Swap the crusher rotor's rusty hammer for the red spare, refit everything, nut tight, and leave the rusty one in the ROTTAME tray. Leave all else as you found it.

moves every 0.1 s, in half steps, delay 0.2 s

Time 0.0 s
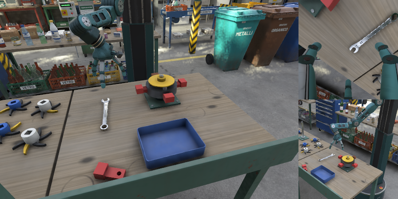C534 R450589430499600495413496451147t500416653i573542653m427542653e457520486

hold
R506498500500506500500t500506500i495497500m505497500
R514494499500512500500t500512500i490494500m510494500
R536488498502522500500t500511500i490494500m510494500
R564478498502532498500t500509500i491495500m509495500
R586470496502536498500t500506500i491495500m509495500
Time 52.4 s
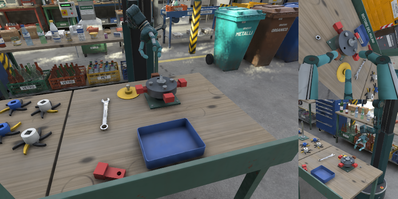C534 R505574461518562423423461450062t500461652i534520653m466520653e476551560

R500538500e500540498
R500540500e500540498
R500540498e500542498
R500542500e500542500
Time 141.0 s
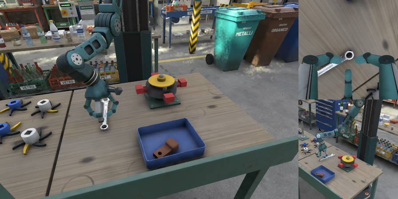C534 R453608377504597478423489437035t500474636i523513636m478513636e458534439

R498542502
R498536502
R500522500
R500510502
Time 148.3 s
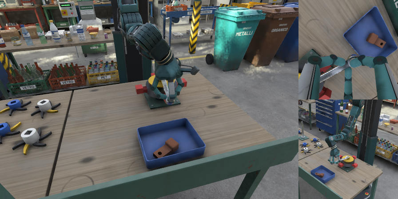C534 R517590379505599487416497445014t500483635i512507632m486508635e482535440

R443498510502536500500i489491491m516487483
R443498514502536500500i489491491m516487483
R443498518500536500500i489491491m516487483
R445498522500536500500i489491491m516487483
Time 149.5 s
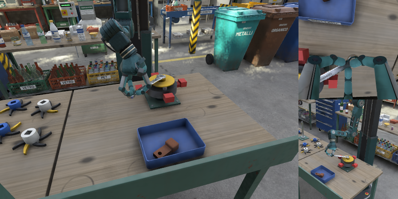C534 R484589390495599487402497518014t500483635i512507632m486508635e471543466

Ri490491491m516487483
Ri490491491m516487483
R504498500502498500500i490491491m516487483
R510498493502492500500i490491491m516487483
R511500491500490498500i490491491m516487483
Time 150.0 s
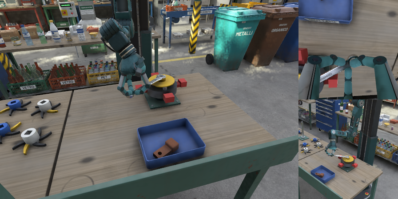C534 R483590391494599487402497520014t500483635i512507632m486508635e471543467

Ri490491491m516487483
Ri490491491m516487483
Ri490491491m516487483
Ri490491491m516487483
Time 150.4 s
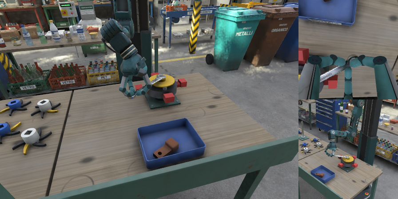C534 R484590390495599487401497516014t500483635i512507632m486508635e471543465

R500498498i490491492m516487483
R498498494502500500500i490491492m516487483
R493498488i490491492m516487483
R491498481i490491492m516487483
R494496472500496498500i490491492m516487483
R504494464500490498500i490491492m516487483
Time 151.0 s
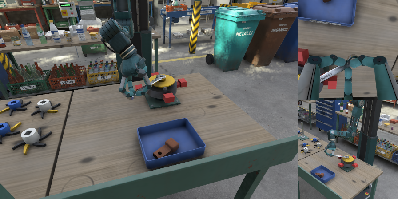C534 R484590388495599487401497516014t500483635i512507632m486508635e471543463

R529492456500476500500i490491492m516487483
R567488447500456500500i490491492m516487483
R595486449502444498500i490491492m516487483
R608488461502440498500i490491492m516486483
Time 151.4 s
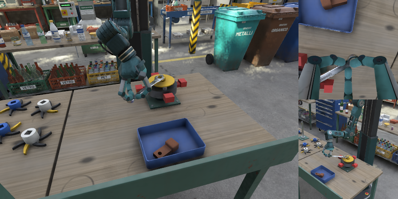C534 R486589381496599486400497507014t500483635i512507632m486508635e471541455

R613490476500438498500i490491492m516486483
R614488490500438498500i490491492m516486483
R611488504502440500500i490491492m516486483
R603488517502444500500i490491492m516486483
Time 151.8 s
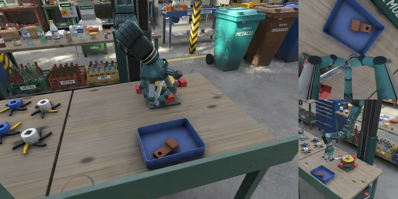C534 R508587372503599486407497463014t500483635i512507632m486508635e479534438

R586490522500452498500i490491492m516486483
R560494520500466498500i490491492m516486483
R533496514502480500500i491491492m516486483
Ri491491492m516486483
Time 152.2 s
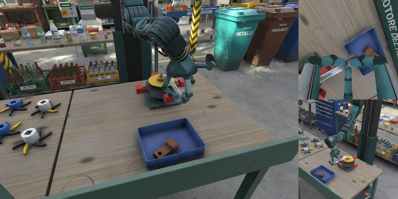C534 R530585374508599488430497428014t500483635i512507632m486508635e490527430

R500498502i491491492m516486483
Ri491491492m516486483
Ri491491492m516486483
R500502502i491491492m516486483
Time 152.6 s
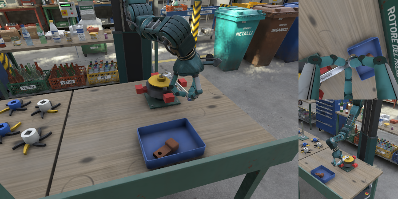C534 R535584376509599489437497422014t500483635i512507632m486508635e492526429

R500508504i491491492m516486483
R498516506500498502500i491491492m516486483
R496522506t500513489i491491492m516486483
R495520510i491491492m516486483
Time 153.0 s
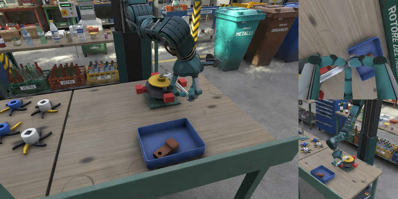C534 R535585377509599489437497422014t500483635i512507632m486508635e492526430

R493514515i491491492m516486483
R489506515i491491492m516486483
R487500517i491491492m516486483
R487498517t500512490i491491492m516486483
